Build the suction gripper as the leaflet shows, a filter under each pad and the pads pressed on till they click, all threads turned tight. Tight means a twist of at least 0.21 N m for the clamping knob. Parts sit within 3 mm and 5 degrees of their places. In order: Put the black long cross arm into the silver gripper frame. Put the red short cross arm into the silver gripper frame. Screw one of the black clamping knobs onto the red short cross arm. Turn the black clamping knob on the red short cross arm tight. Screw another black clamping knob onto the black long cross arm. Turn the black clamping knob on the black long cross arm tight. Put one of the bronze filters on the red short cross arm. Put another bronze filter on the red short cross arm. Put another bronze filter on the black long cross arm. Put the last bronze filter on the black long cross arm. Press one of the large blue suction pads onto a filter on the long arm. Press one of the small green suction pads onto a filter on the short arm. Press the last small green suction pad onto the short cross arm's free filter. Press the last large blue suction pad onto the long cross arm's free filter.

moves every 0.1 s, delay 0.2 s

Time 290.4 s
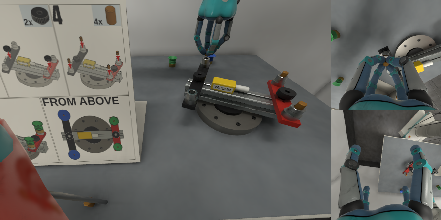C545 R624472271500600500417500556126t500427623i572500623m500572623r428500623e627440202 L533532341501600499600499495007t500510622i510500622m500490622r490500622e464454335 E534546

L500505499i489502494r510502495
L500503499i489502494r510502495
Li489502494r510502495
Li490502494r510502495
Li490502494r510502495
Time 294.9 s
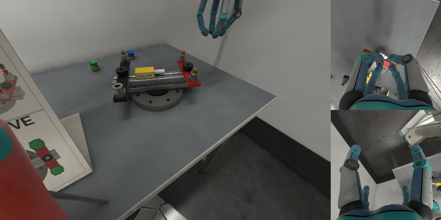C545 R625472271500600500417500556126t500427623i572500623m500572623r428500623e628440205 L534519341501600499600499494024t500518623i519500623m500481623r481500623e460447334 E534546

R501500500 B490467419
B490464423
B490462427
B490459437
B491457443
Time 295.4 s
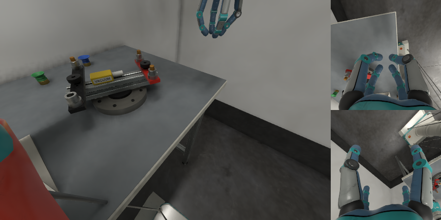C545 R625472271500600500418500557126t500427623i572500623m500572623r428500623e627440201 L534519341501600499600499494024t500518623i519500623m500481623r481500623e463447334 E534546

R499498501 B492455449
L500499499 B493453460
R499499501500499500500 B494451470
B496451470
B497450477
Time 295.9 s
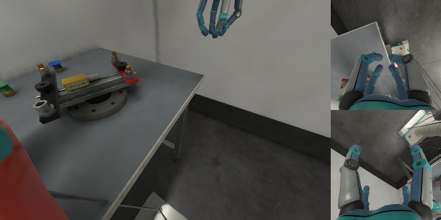C546 R625473271500600500418500557126t500427623i572500623m500572623r428500623e626440201 L534519340501600499600499494024t500518623i519500623m500481623r481500623e463447334 E534546

B494449496
R498499502 L498499501500499500500 B485449507
L495498499 B476451515
B468452524
R499498497 B460454534
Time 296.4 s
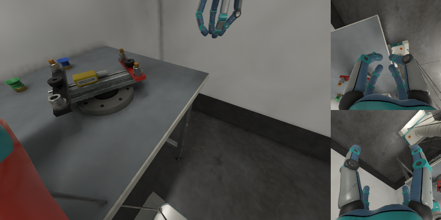C546 R624472271500600500417500556126t500427623i572500623m500572623r428500623e627440201 L533519340501600499600499495024t500518623i519500623m500481623r481500623e463447334 E534546

B455457543
L498499501 B452459549
B450462550
R500499499 B449466548
B453470541
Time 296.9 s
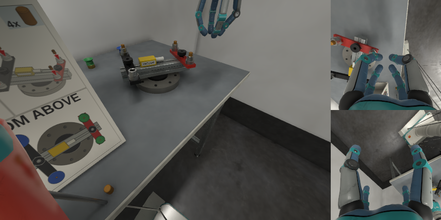C546 R624472272500600500417500556126t500427623i572500623m500572623r428500623e628440200 L533519341501600499600499495024t500518623i519500623m500481623r481500623e468447338 E534546

L501500501 B458473535
B464475528
L501500501 B472477516
B481479501
L502499500
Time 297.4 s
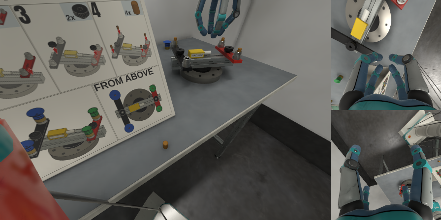C545 R624472272500600500417500556126t500427623i572500623m500572623r428500623e627440202 L533519341501600499600499494024t500518623i519500623m500481623r481500623e463447335 E534546

R502500500
hold
hold
hold
hold
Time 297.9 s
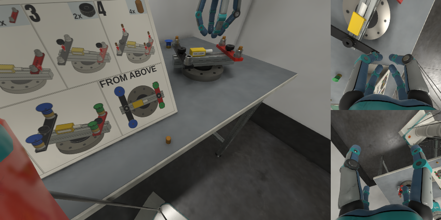C546 R624473271500600500417500556126t500427623i572500623m500572623r428500623e627440201 L533519341501600499600499494024t500518623i519500623m500481623r481500623e462447334 E534546

R501499500
hold
hold
hold
B500500500 E502495
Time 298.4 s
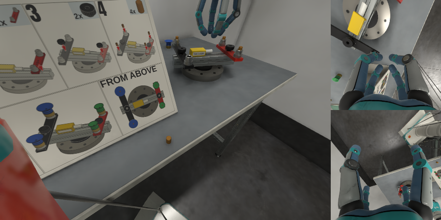C545 R624472271500600500417500556126t500427623i572500623m500572623r428500623e627440202 L533519341501600499600499495024t500518623i519500623m500481623r481500623e463447334 E534546

E509475
E519447
E527426
E527426
E519447
